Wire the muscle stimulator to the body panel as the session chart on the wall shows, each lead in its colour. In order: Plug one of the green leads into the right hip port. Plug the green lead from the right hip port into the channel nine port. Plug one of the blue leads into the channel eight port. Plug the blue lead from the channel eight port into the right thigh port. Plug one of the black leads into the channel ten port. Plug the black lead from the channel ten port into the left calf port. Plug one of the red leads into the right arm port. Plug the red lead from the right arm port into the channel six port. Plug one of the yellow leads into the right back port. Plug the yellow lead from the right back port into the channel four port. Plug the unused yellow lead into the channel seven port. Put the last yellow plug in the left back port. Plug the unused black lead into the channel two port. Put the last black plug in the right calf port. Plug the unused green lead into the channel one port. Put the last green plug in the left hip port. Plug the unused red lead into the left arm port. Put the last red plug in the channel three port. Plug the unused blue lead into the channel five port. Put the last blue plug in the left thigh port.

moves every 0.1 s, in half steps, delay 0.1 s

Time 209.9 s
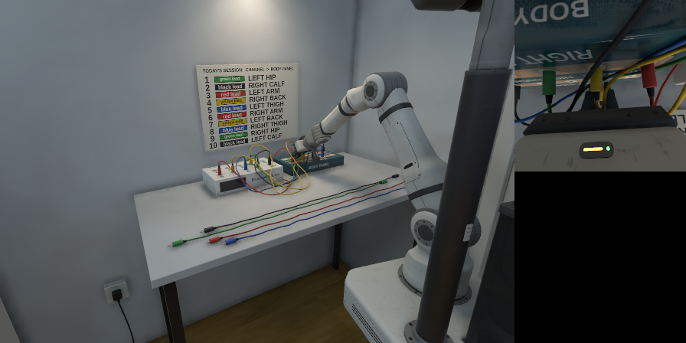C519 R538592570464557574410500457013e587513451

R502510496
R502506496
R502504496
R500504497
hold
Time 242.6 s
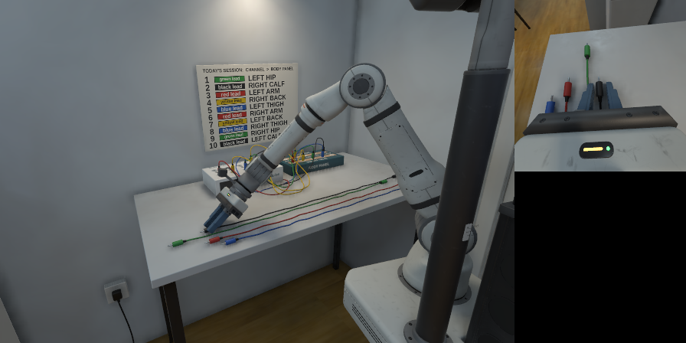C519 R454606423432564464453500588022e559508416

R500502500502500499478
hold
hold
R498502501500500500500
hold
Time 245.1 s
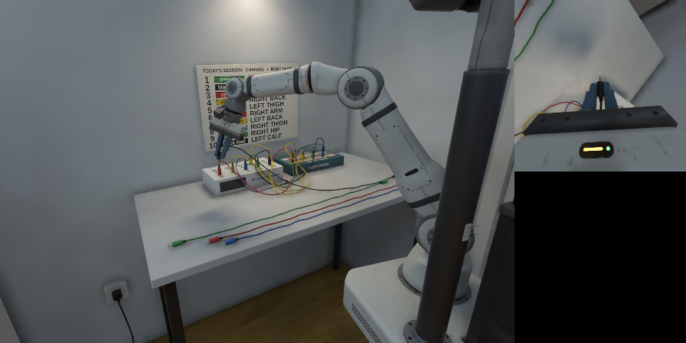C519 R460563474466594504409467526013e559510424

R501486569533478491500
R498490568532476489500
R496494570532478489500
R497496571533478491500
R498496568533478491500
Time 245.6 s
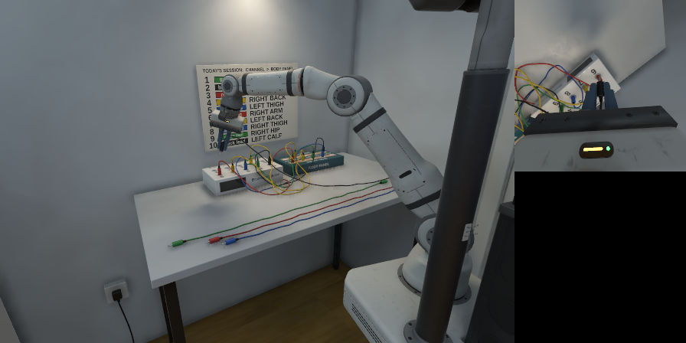C519 R460561492472593524404471498013e555515428

R498496568533476491500
R496496570532476489500
R498496568532478489500
R498500568533478491500
R498500566533478491500
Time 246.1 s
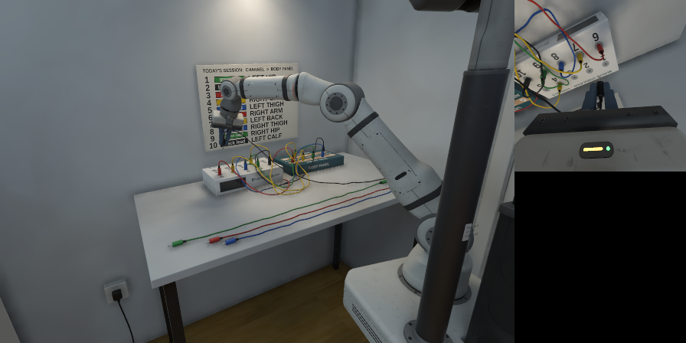C519 R459560509473586543405484472013e552519432

R498508566531476492500
R498536561530478490500
R501566552527482493500
R500586527518488494500
R500588510509494499500
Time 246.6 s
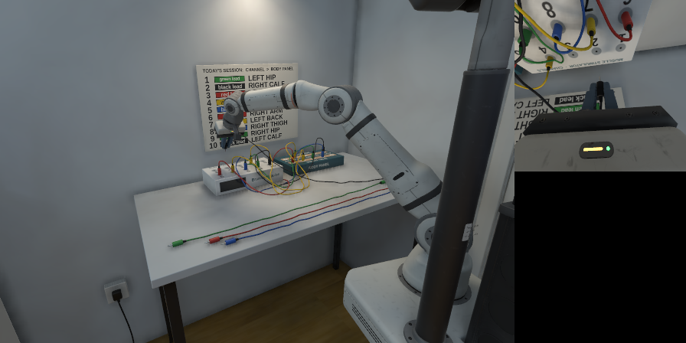C519 R459571523470576557411499455013e552520435

R499572498
R500550497
R502526499500500500500
R502512499
R500504500
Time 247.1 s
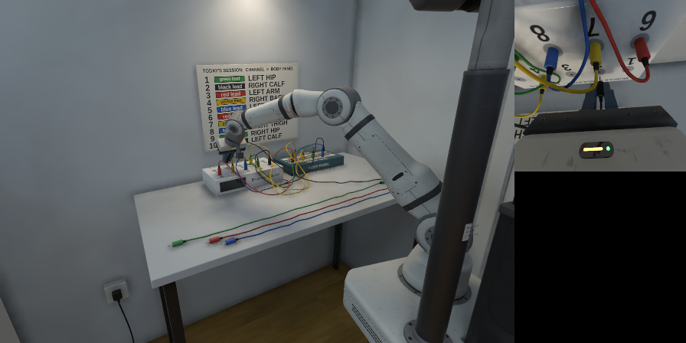C519 R459583523469576558411500454013e551521435

hold
R500500500
hold
hold
hold
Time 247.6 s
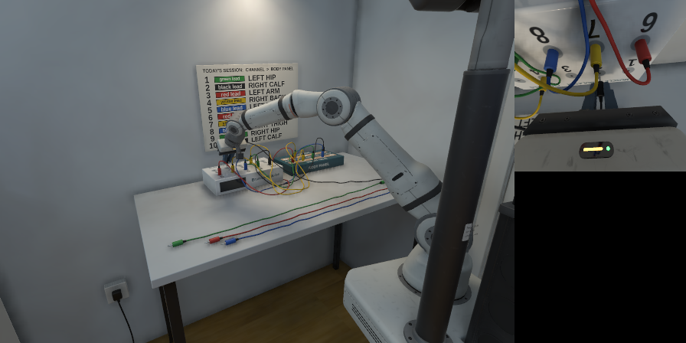C519 R459583523469576558411500454013e551521435

R500500497
R500502497
R500506497
R500508500
R500510500
R500510500
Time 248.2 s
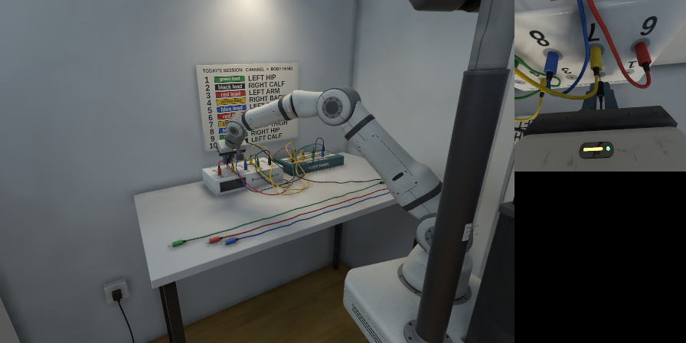C519 R459584522469576558411500454013e551521435

R500510500
R500510500
hold
hold
hold
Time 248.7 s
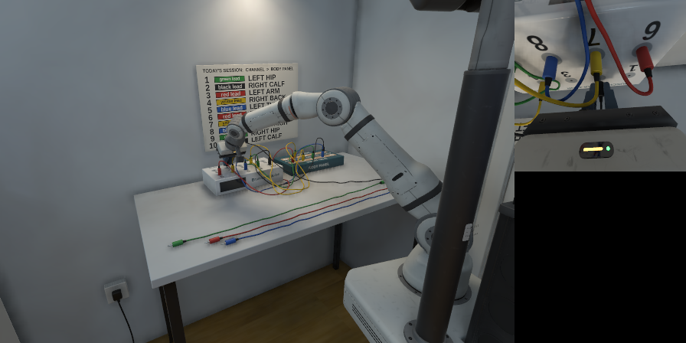C519 R459586522469575558411500454013e551521435

hold
R500516500
R500526500
R500534500
R500534500
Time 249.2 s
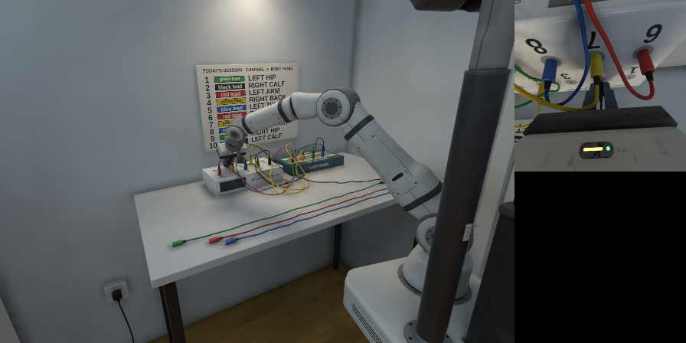C519 R459587522469575559411499454013e551521435

R500534500
R500524500
R500516500
R500506500
R500502500
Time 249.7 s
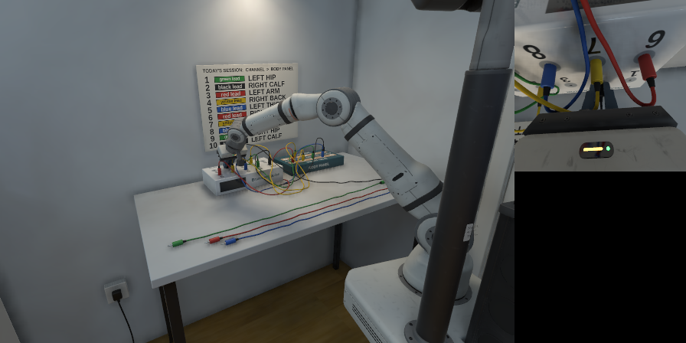C519 R459588522469575559411500454013e550522436

R502496499
hold
hold
hold
R502496499500500500510
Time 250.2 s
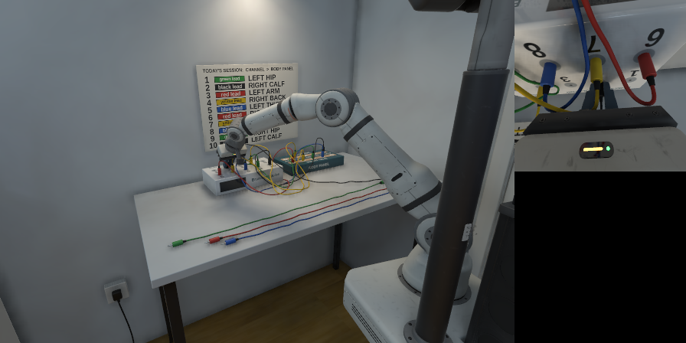C519 R459588522469575558411500454013e550522436

hold
hold
hold
hold
hold
R506478488
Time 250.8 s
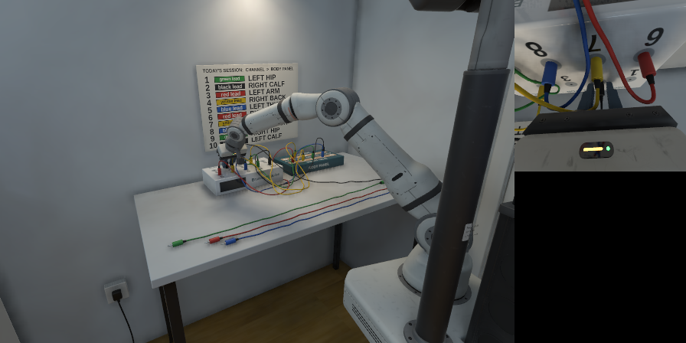C519 R459588522469575558411500454023e551522436

R514456472
R523430451499498498500
R532422439498496494500
R546422434495492489500
R562430435491490481500
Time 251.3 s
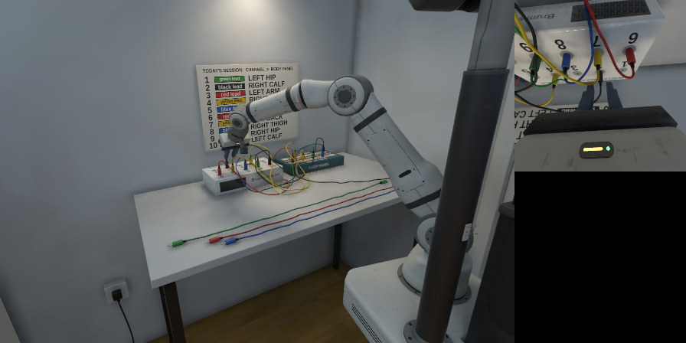C519 R466572511470577556413502451023e559511427

R580450447490484475500
R595470460486480471500
R606492479485480469500
R608508495484480467500
R608518503485480466500
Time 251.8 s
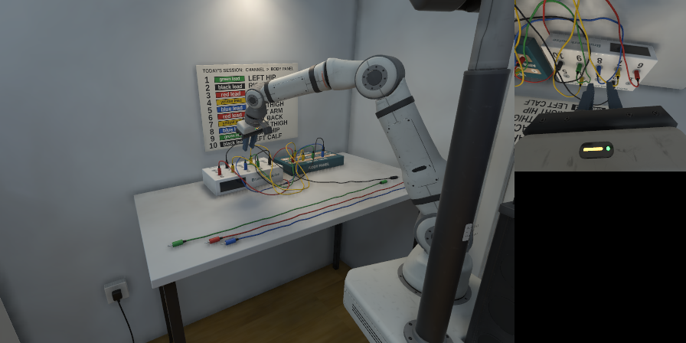C519 R489566502482588544424516437023e573503421

R609522507485480466500
R609524507484480467500
R609524510484478467500
R610524509484478467500
R609522507486480468500
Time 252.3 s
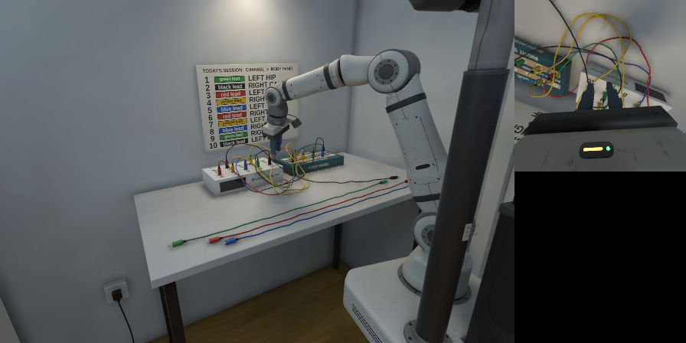C519 R516571504501595530443525422023e580500421

R609524507486480468500
R608524508486480468500
R608524508485480466500
R608522508485480466500
R609522507486478468500
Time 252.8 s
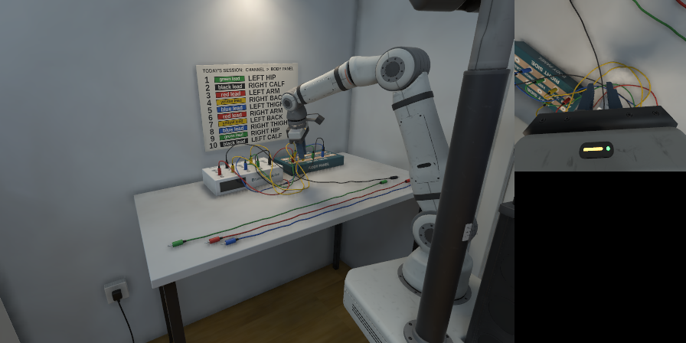C519 R543577506523595521465528411023e585500423

R609522507486478468500
R606522507486480468500
R605524508485480466500
R608522508486480468500
R609522507486478468500
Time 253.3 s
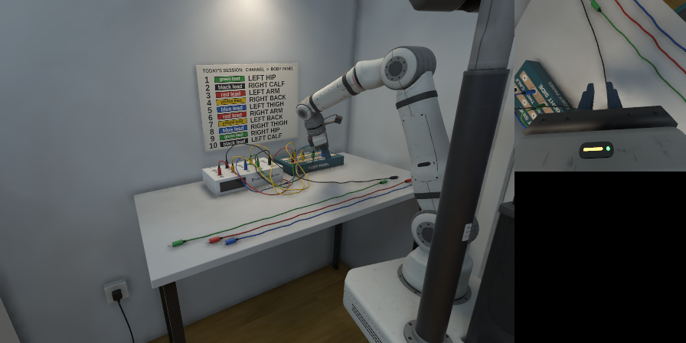C519 R570583508545588516490523403023e589499424

R609522507486480468500
R608524508486480468500
R606524509486480468500
R608524508486478468500
R608524508488480469500
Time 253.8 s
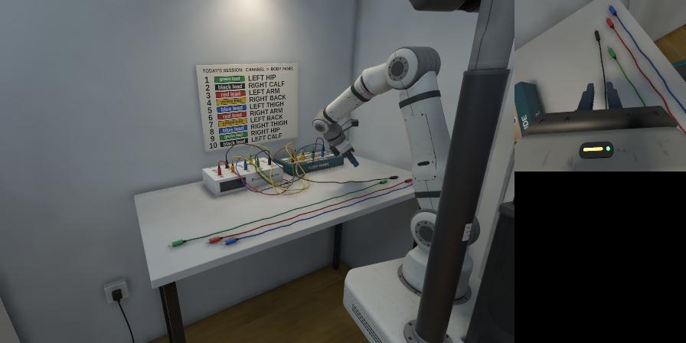C519 R597589510564575516512510401023e593499427

R611528510487482472500
R608530513491486477500
R599532514494490485500
R577528511499494491500
R554522510
